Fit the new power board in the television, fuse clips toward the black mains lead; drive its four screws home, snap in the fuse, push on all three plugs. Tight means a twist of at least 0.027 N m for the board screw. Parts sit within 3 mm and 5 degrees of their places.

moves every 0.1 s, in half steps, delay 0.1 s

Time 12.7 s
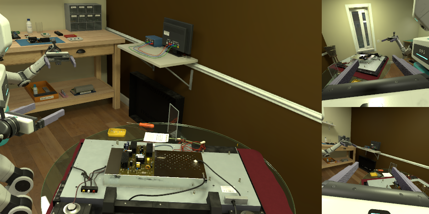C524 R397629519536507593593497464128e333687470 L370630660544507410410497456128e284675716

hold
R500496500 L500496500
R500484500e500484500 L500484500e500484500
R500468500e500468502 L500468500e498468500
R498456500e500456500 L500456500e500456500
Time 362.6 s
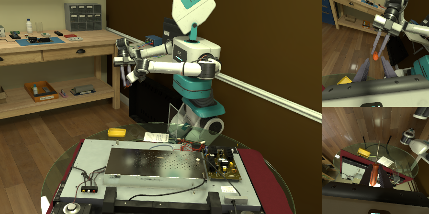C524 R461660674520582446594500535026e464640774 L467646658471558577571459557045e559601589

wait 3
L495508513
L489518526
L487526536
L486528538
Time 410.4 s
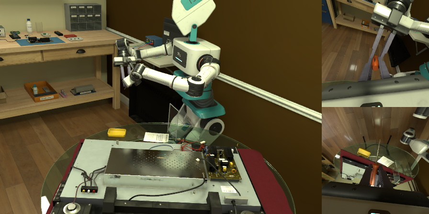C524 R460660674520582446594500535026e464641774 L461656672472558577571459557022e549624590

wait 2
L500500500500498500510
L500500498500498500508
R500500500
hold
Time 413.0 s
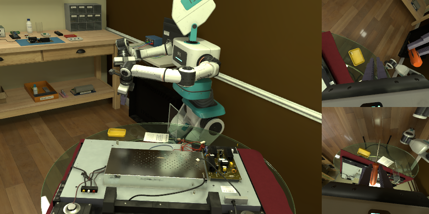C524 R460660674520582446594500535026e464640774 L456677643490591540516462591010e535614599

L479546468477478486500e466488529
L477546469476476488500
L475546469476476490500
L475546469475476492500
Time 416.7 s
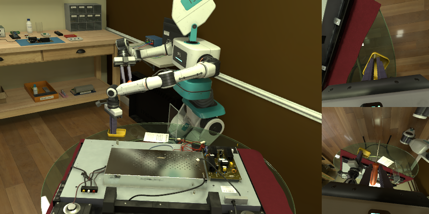C524 R460660674520582446594500535026e464640774 L445718629500600500442500582010e515626619

hold
hold
hold
hold
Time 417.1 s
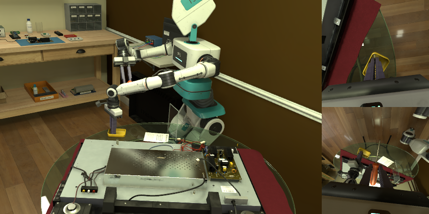C524 R460660674520582446594500535026e464640774 L445718629500600500442500582003e515626619

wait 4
L503490503
L507476504
L507454496498500501500
L506438483497500503500
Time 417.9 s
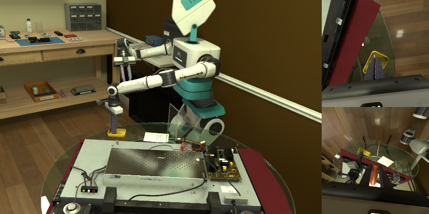C524 R460660674520582446594500535026e464640774 L446713629499600499442500582003e517622616

L508430459495504511500
L514430437493506519500
L517430424490508522500
L518434420488508522500e574454442
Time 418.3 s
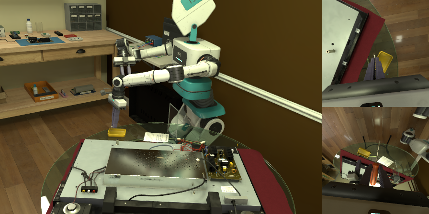C524 R461660674520582446594500535026e464641774 L448697616486599494446498584003e529612603

L523442417486508521500
L528450412483508520500
L533456407481508520500
R502502499 L538462406479506519500
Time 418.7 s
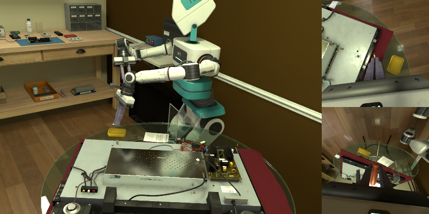C524 R460660674520582446594500535026e464640774 L454686597469593483452500588003e547606592

R509514496505492505500 L544468408476506515500
R519530490508482510500 L550474407474506512500
R524542485511474513500 L554480408475506508500e583504480
R529548484513472514500 L557486411476504506500e580508485
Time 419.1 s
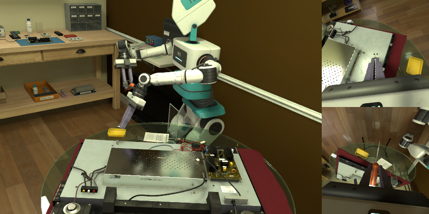C524 R464666672521586453588503547026e464640770 L465680576458585468456511589003e566607586

R529550484513470516500 L563492413477504502500e573516489
R529550483513468516500 L568496416478504499500
R529550484515470516500 L571498421479504495500
R528550486513470516500 L575498422480502491500
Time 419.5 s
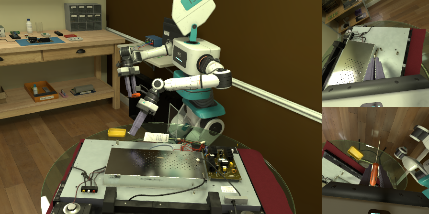C524 R471677668520593468574507567026e465640760 L480678558457579456459527587003e583611584

R526550486511468515500 L581500425484502488500
R526548486513468516500 L583500430487502486500
R526548486513470516500 L586500435490502483500
R526548486513470516500 L587500439492502482500
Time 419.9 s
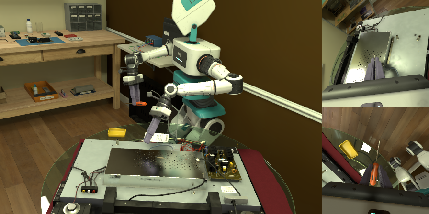C524 R476688665515597482555507583026e467640751 L498678542464578448464539585003e596617586

R526548486511468515500 L590502444497502479500
R524548485511468515500 L596502448500502477500
R524548485511468515500 L597502452503504478500
R524548485511470515500 L599504457508504477500
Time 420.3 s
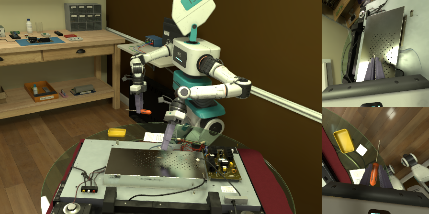C524 R482699662507600494532504595026e472641741 L519678530475582449473545585003e607622588

R519554488509474513500 L600508463512504476500
R515558491508480508500 L601510468516504477500
R508554494503490505500 L604512472519506480500
R505546497 L605510477521508481500
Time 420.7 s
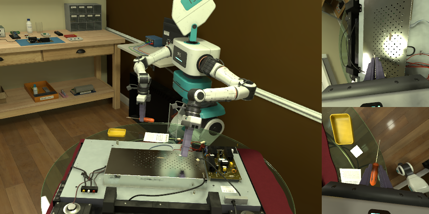C524 R485712660501600500518499598026e476644734 L541681522487591460484538591003e612625591

R500538500 L605510483523508481500
R500532500 L604510487527508484500
R500518500 L605510491528508486500e496504499
R500504500500500500518 L604508495530508489500
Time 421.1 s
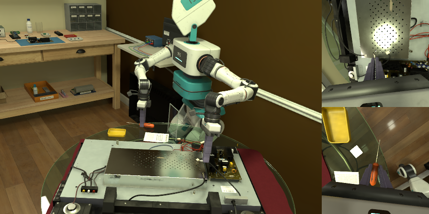C524 R485718660500600500518500598026e478646735 L565683519496598480494520598003e613625592

L599508500529508493500
L588510501526508494500
L555516501517506496500
L522524501507502496500
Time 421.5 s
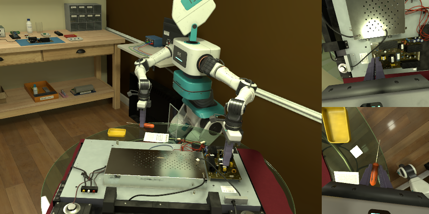C524 R485718660500600500518500598044e478646735 L583685520499600499499501600003e610623590

L504518499
R500496500
R500476500
R498454500500498500500
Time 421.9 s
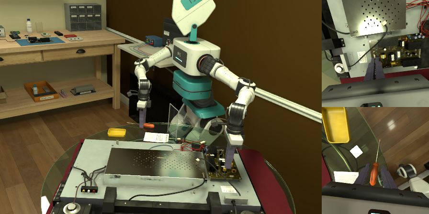C524 R485716660501600500518500598044e477646735 L583688519500600500500500600003e610623590

R486438499497496503500
R471430499494492509500
R447434497488488516500
R429442497484482521500
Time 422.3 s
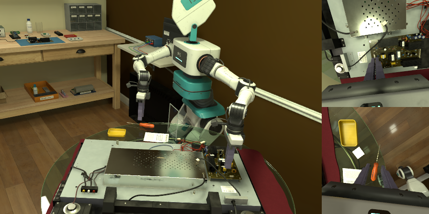C524 R479702659494600494511506599044e473638738 L583688519500600500499500600003e610623590

R420446499484480523500
R420446499484480525500
R419446502485480527500
R420448505487480528500
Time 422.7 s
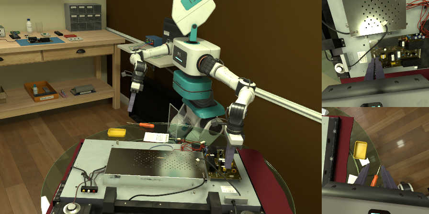C524 R461690660477595480493519598044e467631747 L583688519500600500499500600003e610623590

R421448509491482529500
R423446512492484531500
R424446516492484531500
R427446519494484532500
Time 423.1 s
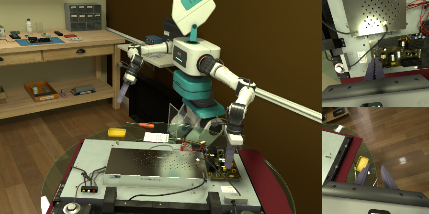C524 R444678662459586470476522594044e463626757 L583688519500600500499500600003e610623590

R429446521498486534500
R432446524500486535500
R435448529500488533500
R437446530502490533500
